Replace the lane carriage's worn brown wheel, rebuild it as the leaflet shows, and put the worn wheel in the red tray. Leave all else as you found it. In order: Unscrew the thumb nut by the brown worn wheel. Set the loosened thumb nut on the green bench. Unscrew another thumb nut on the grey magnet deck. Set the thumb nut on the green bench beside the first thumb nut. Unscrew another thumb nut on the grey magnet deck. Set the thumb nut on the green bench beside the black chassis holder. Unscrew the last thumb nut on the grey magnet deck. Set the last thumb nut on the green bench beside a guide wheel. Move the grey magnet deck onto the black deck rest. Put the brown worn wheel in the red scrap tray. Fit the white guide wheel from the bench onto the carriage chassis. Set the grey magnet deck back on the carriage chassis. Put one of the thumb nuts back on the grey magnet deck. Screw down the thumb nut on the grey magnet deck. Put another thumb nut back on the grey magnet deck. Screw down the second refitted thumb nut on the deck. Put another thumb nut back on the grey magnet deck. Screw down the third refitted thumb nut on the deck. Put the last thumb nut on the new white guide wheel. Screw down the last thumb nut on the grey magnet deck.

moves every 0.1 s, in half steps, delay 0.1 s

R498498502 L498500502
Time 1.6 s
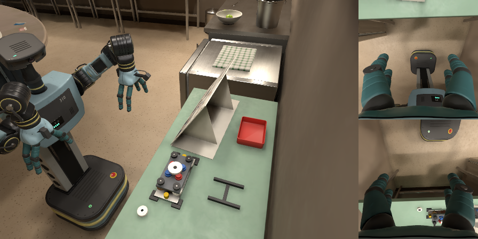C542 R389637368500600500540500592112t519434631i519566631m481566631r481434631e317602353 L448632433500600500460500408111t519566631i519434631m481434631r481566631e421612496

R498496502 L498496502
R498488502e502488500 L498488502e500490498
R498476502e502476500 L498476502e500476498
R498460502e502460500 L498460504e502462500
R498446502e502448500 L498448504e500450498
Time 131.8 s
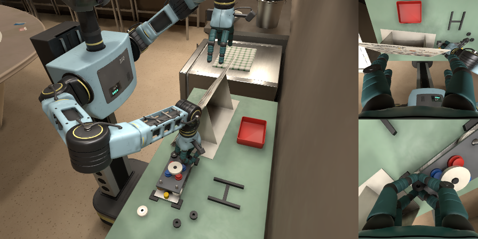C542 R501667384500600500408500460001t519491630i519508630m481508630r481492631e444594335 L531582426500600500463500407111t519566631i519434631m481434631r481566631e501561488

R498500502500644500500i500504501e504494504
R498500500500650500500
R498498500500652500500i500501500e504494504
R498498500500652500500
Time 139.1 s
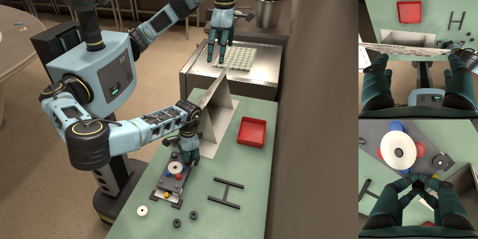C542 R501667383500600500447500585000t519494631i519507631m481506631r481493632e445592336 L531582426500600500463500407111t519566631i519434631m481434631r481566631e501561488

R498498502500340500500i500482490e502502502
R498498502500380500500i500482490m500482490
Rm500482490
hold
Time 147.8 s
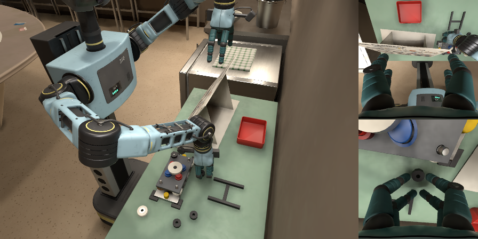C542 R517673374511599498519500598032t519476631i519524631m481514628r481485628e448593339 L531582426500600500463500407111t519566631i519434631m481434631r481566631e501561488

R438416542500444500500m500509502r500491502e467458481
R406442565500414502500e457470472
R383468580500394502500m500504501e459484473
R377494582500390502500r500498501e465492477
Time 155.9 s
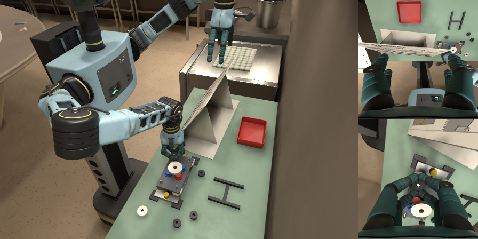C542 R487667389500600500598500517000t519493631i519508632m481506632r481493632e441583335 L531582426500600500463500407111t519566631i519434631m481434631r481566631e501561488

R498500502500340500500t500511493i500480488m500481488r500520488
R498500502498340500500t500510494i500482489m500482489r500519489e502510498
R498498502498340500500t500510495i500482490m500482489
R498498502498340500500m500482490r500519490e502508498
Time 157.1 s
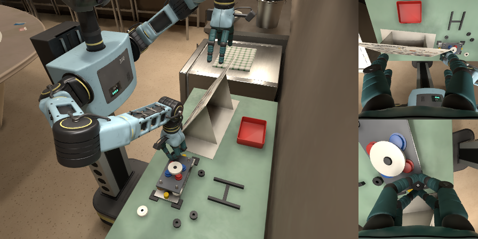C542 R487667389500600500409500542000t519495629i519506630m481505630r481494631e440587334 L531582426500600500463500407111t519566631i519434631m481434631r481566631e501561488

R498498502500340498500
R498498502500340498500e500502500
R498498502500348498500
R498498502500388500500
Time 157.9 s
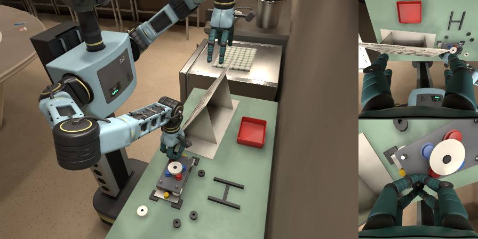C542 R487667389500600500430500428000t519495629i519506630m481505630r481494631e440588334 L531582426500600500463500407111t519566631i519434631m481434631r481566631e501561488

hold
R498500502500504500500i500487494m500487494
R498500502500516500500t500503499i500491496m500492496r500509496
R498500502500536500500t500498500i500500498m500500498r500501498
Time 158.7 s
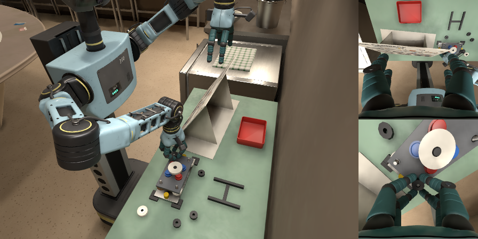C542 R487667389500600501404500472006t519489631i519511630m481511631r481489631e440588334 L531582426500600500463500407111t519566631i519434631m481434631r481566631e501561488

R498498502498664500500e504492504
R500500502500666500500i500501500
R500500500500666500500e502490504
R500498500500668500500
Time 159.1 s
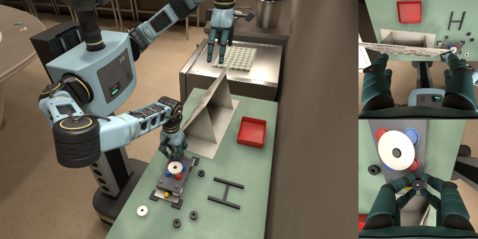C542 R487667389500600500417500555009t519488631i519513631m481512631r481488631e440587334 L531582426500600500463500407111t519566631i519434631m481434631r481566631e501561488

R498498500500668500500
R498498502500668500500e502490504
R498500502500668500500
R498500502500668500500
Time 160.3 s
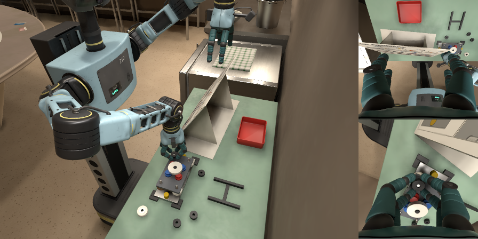C542 R487667389500600500600500495008t519488631i519513631m481512631r481488631e441582336 L531582426500600500463500407111t519566631i519434631m481434631r481566631e501561488

hold
hold
hold
hold
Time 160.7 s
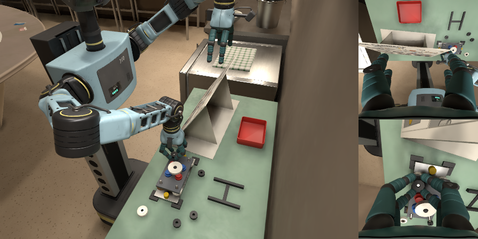C542 R488667389500600500598500482008t519488631i519513631m481512631r481488631e441582336 L531582426500600500463500407111t519566631i519434631m481434631r481566631e501561488

R498500502500488498500t500505500i500496500m500495500r500505500
R498500502500470498500
R498500502500430500500t500505500i500496500
R498498502500388500500t500505500i500496500m500495500r500505500e500508498
R498498502500356500500i500496500
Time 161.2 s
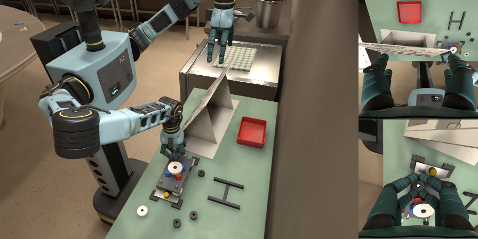C542 R487667389500600500600500502000t519493631i519509631m481508631r481492631e441583336 L531582426500600500463500407111t519566631i519434631m481434631r481566631e501561488

R498498502500340500500t500501500i500497500m500499500r500501500e500508498
R498500502500334500500t500504497i500493496m500493496r500508496
R498500502498332500500t500509495i500486493m500486493r500515492
R498500502498332500500t500512493i500481489m500482489r500520489e502508498
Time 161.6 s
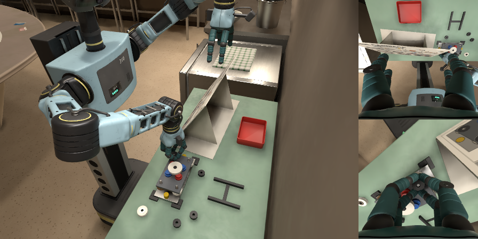C542 R487667389500600500566500575000t519495631i519508631m481506631r481493631e441584335 L531582426500600500463500407111t519566631i519434631m481434631r481566631e501561488

R498498502498332500500i500482490m500483490
R498498502500330500500
R498498502500330500500e500508498
R498498502500330500500
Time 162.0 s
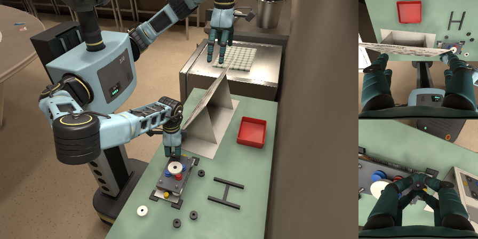C542 R488667389500600500483500599000t519496630i519507630m481504630r481493631e441586334 L531582426500600500463500407111t519566631i519434631m481434631r481566631e501561488

R498498502500332500500e500504498
R498498502500332500500
R498498502500332500500e500506498
R498498502500330498500
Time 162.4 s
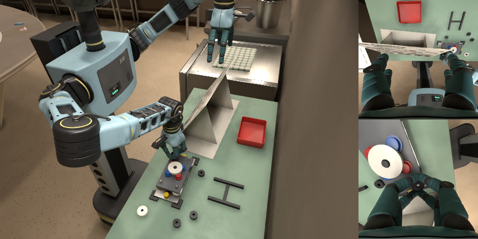C542 R487667389500600500413500549000t519496630i519507630m481504630r481493631e440587334 L531582426500600500463500407111t519566631i519434631m481434631r481566631e501561488

R498498502500330498500e500502500
R498498502500330498500
R498498502498338498500
R498498502498380500500
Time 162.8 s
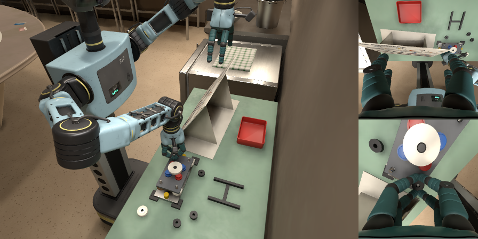C542 R487667389500600500407500463000t519496630i519507630m481504630r481493631e440588334 L531582426500600500463500407111t519566631i519434631m481434631r481566631e501561488

hold
R498500502500468500500
Rt499509496i500485493m500486493r500516492
Rt499507497i500488494m500489494r500513493
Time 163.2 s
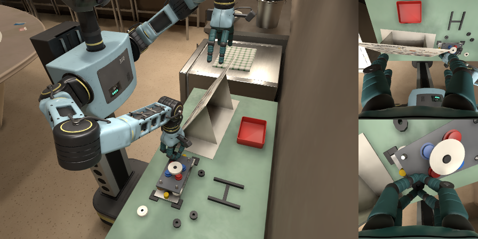C542 R487667389500600500430500429000t519496630i519507630m481504630r481493631e440588333 L531582426500600500463500407111t519566631i519434631m481434631r481566631e501561488

hold
hold
R498498502500516500500m500489495r500513494
R498498502500538500500t500504498i500492496m500493497r500509496e502494502
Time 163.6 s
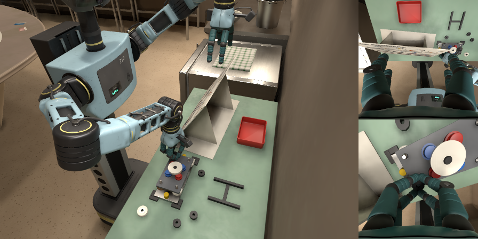C542 R487667389500600500431500428000t519496630i519507630m481505630r481493631e440589333 L531582426500600500463500407111t519566631i519434631m481434631r481566631e501561488

R498498502500578500500t500497500i500499499m500501500r500501499
R498500502500616500500t500493501i500504501m500507501r500495501
R498500502500646500500t500493501i500505501e504494504
R498500502500660500500i500505501
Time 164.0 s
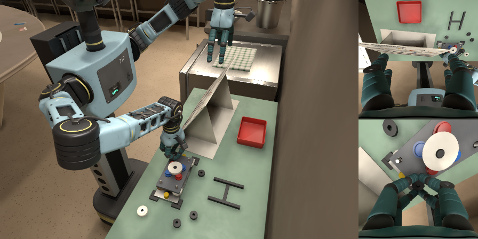C542 R487667389500600500408500462001t519491631i519508630m481508631r481491631e440588334 L531582426500600500463500407111t519566631i519434631m481434631r481566631e501561488

R498498502500664500500i500505501r500497500e504490506
R500498502500666500500i500502500
R500498500500668500500e502490504
R500498500500668500500
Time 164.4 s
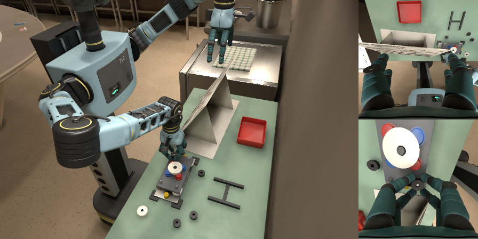C542 R487667389500600500411500546009t519488631i519513631m481512631r481488631e440587334 L531582426500600500463500407111t519566631i519434631m481434631r481566631e501561488

R498500500500668500500
R498500502500668500500e504494504
R498500502500668500500
R498498502500668500500e504488506
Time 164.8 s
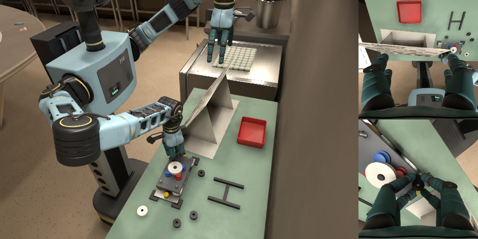C542 R487667389500600500479500598009t519488631i519512631m481512631r481488631e441586335 L531582426500600500463500407111t519566631i519434631m481434631r481566631e501561488

R498498502502666500500
R498498502502666500500e502486506
R498500502502666500500
R498500500500668500500
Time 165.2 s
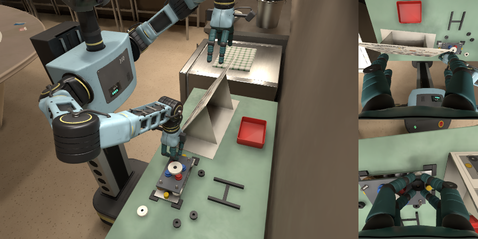C542 R487667389500600500562500578009t519488631i519512631m481512631r481488631e441584335 L531582426500600500463500407111t519566631i519434631m481434631r481566631e501561488

R498498500500668500500e502490504
R498498500500660500500
R498498502500618500500
R498500502500570500500
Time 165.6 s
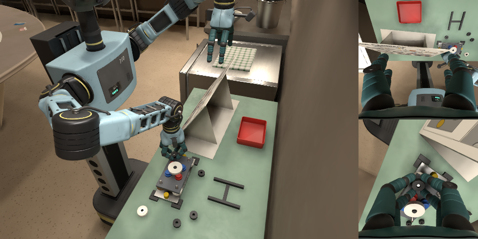C542 R487667389500600500600500503009t519488631i519512631m481512631r481488631e441582336 L531582426500600500463500407111t519566631i519434631m481434631r481566631e501561488

hold
hold
hold
hold
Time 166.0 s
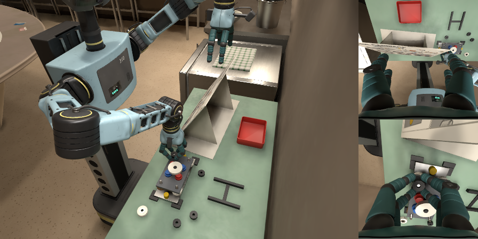C542 R487667389500600500598500482009t519488631i519512631m481512631r481488631e441582336 L531582426500600500463500407111t519566631i519434631m481434631r481566631e501561488

R500498500500488500500t500506500i500495500m500494500r500505500
R500498500500470500500
R498498500500430500500t500506500i500495500r500505500e500502500
R498498502500388500500t500504500i500495500m500495500r500505500
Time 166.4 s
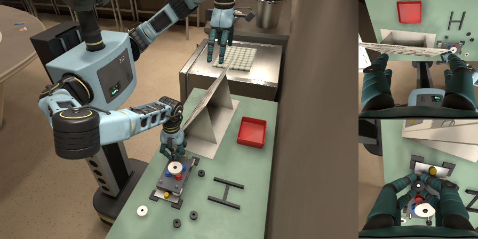C542 R488667389500600500600500490000t519492631i519509631m481508632r481491631e441583336 L531582426500600500463500407111t519566631i519434631m481434631r481566631e501561488

R498498502500356498500t500503499i500496499m500495498r500504499
R498500502500340500500t500507496i500489494m500489494r500511494e502512498
R498500502500334500500t500511494i500482490m500482490r500518490
R498498502498332500500t500512493i500481489m500481489r500519489e502504500
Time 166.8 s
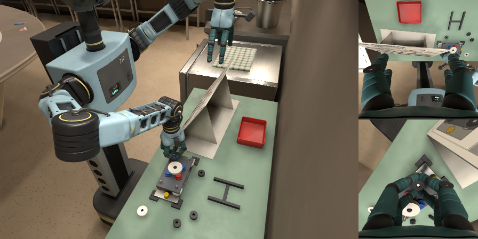C542 R487667389500600500581500558000t519495631i519507631m481505631r481493631e441584335 L531582426500600500463500407111t519566631i519434631m481434631r481566631e501561488

R498498502498332500500r500519490
R498498502500332500500
R498498502500330500500e500506498
R498498502500330500500
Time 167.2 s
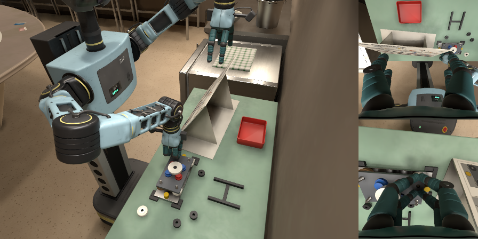C542 R487667389500600500506500600000t519496630i519507631m481504630r481493631e441586334 L531582426500600500463500407111t519566631i519434631m481434631r481566631e501561488

R498498502500330498500
R498498502500332498500e500506498
R498498502500332500500
R498498502498332500500
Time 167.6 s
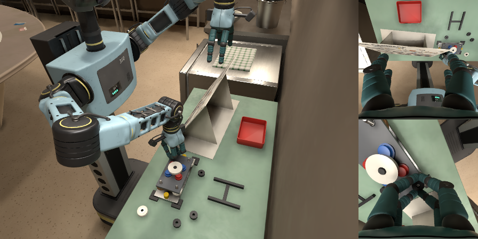C542 R487667389500600500426500567000t519496630i519507630m481504630r481493631e440586334 L531582426500600500463500407111t519566631i519434631m481434631r481566631e501561488

R498498502498330500500e502506500
R498498502500330498500
R498498502500330498500
R498498502500338500500e500504498
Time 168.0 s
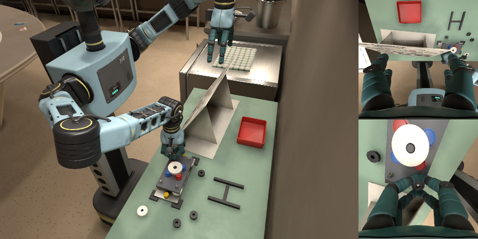C542 R487667389500600500401500484000t519496630i519507630m481504630r481493631e440588334 L531582426500600500463500407111t519566631i519434631m481434631r481566631e501561488

R498498502500380500500
hold
hold
Rt499509496i500484492m500485492r500516492
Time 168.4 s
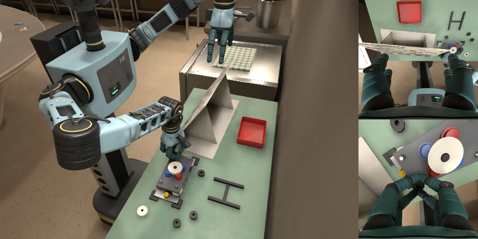C542 R487667389500600500428500430000t519496630i519507631m481504630r481493631e440588334 L531582426500600500463500407111t519566631i519434631m481434631r481566631e501561488

R498498502500496498500t499507497i500487494m500488494r500513494
hold
hold
R498498502500516500500i500487494
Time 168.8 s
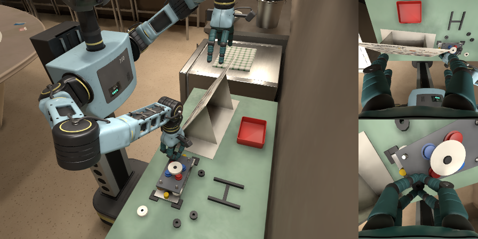C542 R487667389500600500430501428000t519496630i519507631m481504630r481493631e440588333 L531582426500600500463500407111t519566631i519434631m481434631r481566631e501561488

R498498502500536500500t500504498i500491496m500492496r500509496
R498498502500578500500t500497500i500499499m500501499r500501499
R498498502500616500500t500493501i500505500m500507500r500495500e504496504
R498498502500646500500
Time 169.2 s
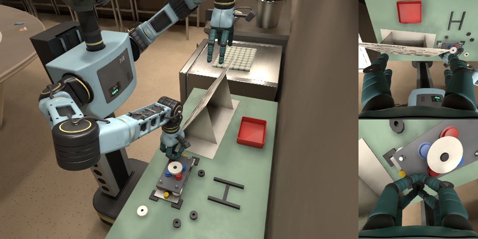C542 R487667389501600500416501446000t519493630i519507631m481506631r481493631e440588333 L531582426500600500463500407111t519566631i519434631m481434631r481566631e501561488

R498498502500658500500t500495501i500505501e504490506
R498500502500664500500t500498500i500504501m500503501
R500500502500666500500e504494504
R500500502500668500500i500501500r500499500
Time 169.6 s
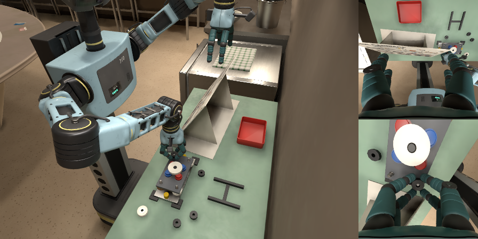C542 R487667389501600500403501525008t519488631i519512631m481512631r481489631e440587334 L531582426500600500463500407111t519566631i519434631m481434631r481566631e501561488

R500498500502668500500e504490506
R498498500502668500500
R498498500502668500500
R498498502500668500500e504492504
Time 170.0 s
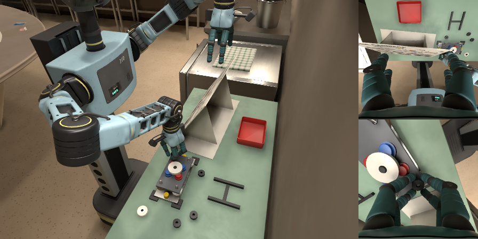C542 R488667389501600500458500591009t519488631i519513631m481512631r481488631e440586334 L531582426500600500463500407111t519566631i519434631m481434631r481566631e501561488

R498500502500668502500
R498500502500668500500e504488506
R498500502502666500500
R498498502500666500500e502486506
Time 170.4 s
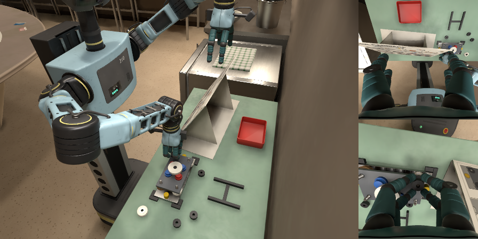C542 R487667389500600500544500590009t519488631i519513631m481512631r481488631e441584335 L531582426500600500463500407111t519566631i519434631m481434631r481566631e501561488

R498498500502666500500
R498498500500668500500
R498500500500660500500e502490504
R498500502500618500500
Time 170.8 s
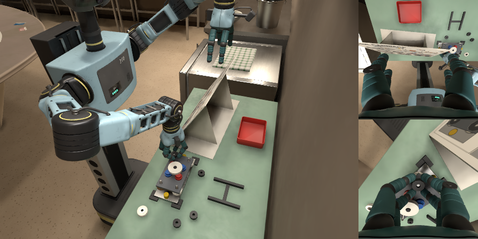C542 R487667389500600500597500523009t519488631i519513631m481512631r481488631e441583336 L531582426500600500463500407111t519566631i519434631m481434631r481566631e501561488

R500498502500570500500
R500498502
hold
hold
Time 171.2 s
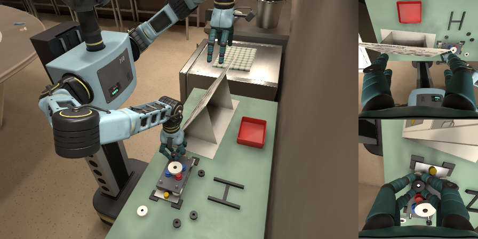C542 R487667389500600500598500483009t519488631i519513631m481512631r481488631e441582336 L531582426500600500463500407111t519566631i519434631m481434631r481566631e501561488

hold
R498500500500488498500t500505500i500495500m500494500r500504500
R498500500500470498500
R498500502500430500500t500505500i500495500m500494500r500505500
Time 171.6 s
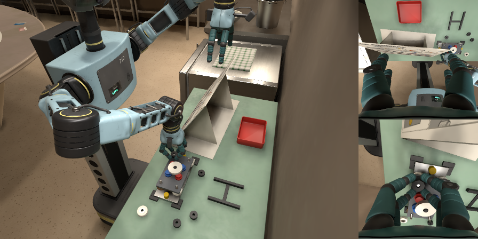C542 R488667389500600500599500484005t519490631i519511631m481510632r481489631e441582336 L531582426500600500463500407111t519566631i519434631m481434631r481566631e501561488

R498498502500388500500t500505500i500495500m500495499r500505500e500506498
R498498502500356500500i500496500r500505500
R498498502500340500500t500502499i500495498m500494498r500504498
R498500502498334500500t500507496i500488494m500488494r500511494e502510498
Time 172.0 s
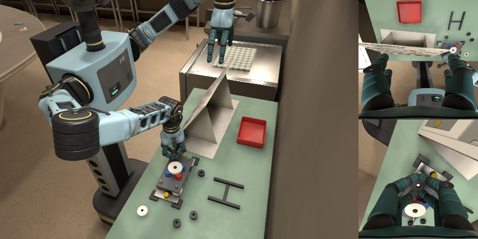C542 R487667389500600500592500539000t519494632i519508632m481507631r481492632e440584335 L531582426500600500463500407111t519566631i519434631m481434631r481566631e501561488

R498500502498332500500t500511493i500481489m500481489r500518489
R498498502498332500500i500481489m500481489e502504500
R498498502500332500500t500511494r500519490
R498498502500330500500m500482490
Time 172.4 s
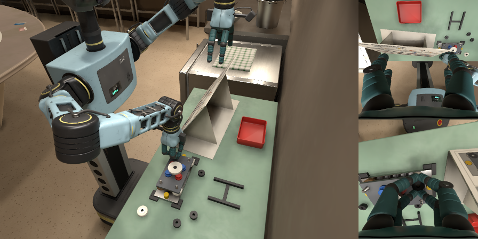C542 R487667389500600500528500596000t519495630i519506631m481504630r481493630e441585335 L531582426500600500463500407111t519566631i519434631m481434631r481566631e501561488

R498498502500330500500e500506498
R498498502498330500500
R498498502498332500500
R498498502498332500500e500510496
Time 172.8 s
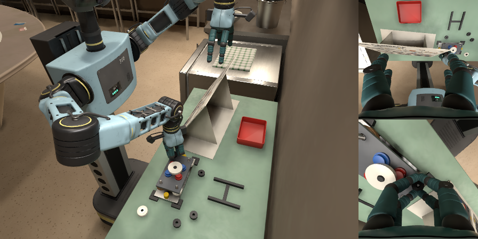C542 R487667389500600500442500582000t519495630i519506631m481504630r481493631e441586334 L531582426500600500463500407111t519566631i519434631m481434631r481566631e501561488

R498498502500332500500e500506498
R498498502500330500500
R498498502500330500500e500504498
R498498502500330498500
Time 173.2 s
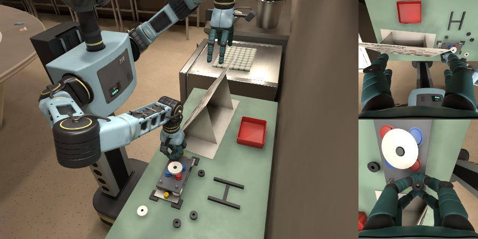C542 R487667389500600500400500506000t519496630i519506631m481504630r481493631e440587334 L531582426500600500463500407111t519566631i519434631m481434631r481566631e501561488

R500498502500340498500
R498498502500380498500e500504500
R498498502500428500500
hold
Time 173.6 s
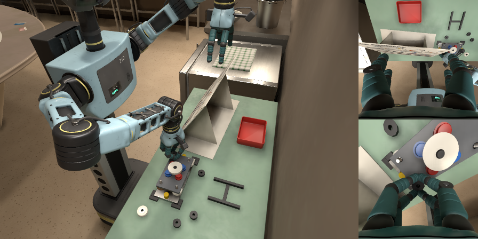C542 R487667389500600500425500434000t519496630i519506631m481504630r481493630e440588333 L530582426500600500463500407111t519566631i519434631m481434631r481566631e501561488

Rt499509496i500484492m500485492r500516492
Rt499507497i500487494m500487494r500513494
hold
hold
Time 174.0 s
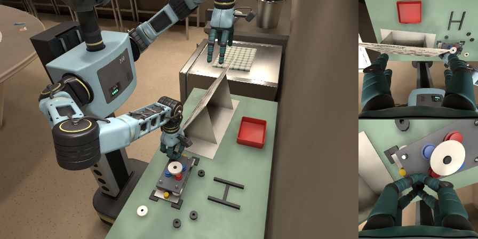C542 R487667389500600500431500428000t519495630i519507631m481504631r481493631e440588334 L531582426500600500463500407111t519566631i519434631m481434631r481566631e501561488

R498500502500516500500m500487494r500513494
R498500502500538500500t500504498i500491496m500492496r500509496
R498500502500578500500t500498500i500499499m500501499r500501499
R498500502500616500500t500493501i500505500m500507500r500496500e504496504
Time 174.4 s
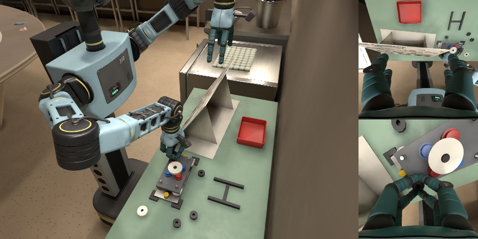C542 R487667389500600500420500440000t519494630i519506631m481505631r481493631e440588333 L531582426500600500463500407111t519566631i519434631m481434631r481566631e501561488

R498500502500644500500i500506500m500507500r500495500
R498498502500660500500
R500498502500664500500i500504500e504494504
R500498502500666500500i500502500
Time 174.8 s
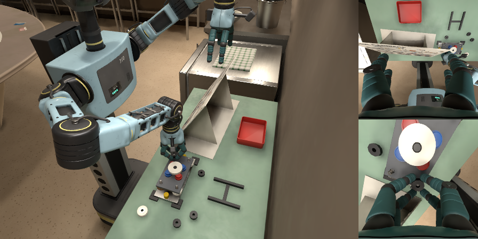C542 R487667389500600500401500514008t519488631i519512631m481512631r481488631e440587334 L531582426500600500463500407111t519566631i519434631m481434631r481566631e501561488

R500498502500668500500e504488506
R498500502500668500500
R498500500500668500500
R498500500500668500500i500499500e502490504
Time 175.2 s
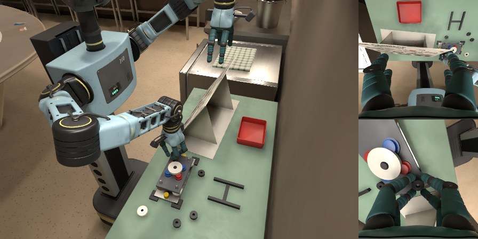C542 R487667389500600500449500586009t519488631i519513631m481512631r481488631e440586334 L531582426500600500463500407111t519566631i519434631m481434631r481566631e501561488

R498498500500668500500
R498498502502668500500
R498498502502666500500e502490504
R498498502502666500500
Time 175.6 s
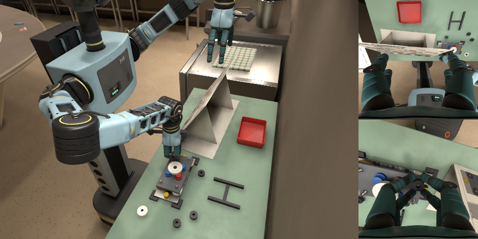C542 R487667389500600500534500594008t519488631i519512631m481512631r481488631e440585335 L531582426500600500463500407111t519566631i519434631m481434631r481566631e501561488

R498498502500666500500
R500500502500668500500e504490506
R500500500500668500500
R498500500500660500500e502486506
